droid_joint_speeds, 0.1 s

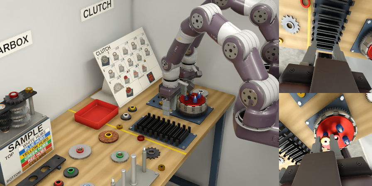R joints 1 27 36 96 0 21 29, 419 -195 118, 0 0 -100, -50 -87 0, 23. L joints -25 37 21 94 0 28 17, 427 15 135, -1 0 -100, -14 -99 0, 45. Torso joints 856. Base. Camera -35 1343 1019, 36 -79 -50, -91 -41 0

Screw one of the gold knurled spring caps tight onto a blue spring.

[0.03, -0.03, 0.03, 0.01, 0.12, -0.05, 1.93, 1.00, 0.00, 0.00, 0.00, 0.00, 0.00, 0.00, 0.00, 0.52, 0.000, 0.000, 0.000, 0.00]
